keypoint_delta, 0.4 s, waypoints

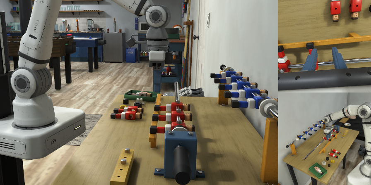R 61 205 943, 1 100 0, 12 -1 99, 34. Camera 331, 0 23 97, 100 0 0

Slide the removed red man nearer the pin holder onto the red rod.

R447538544498500501498500501
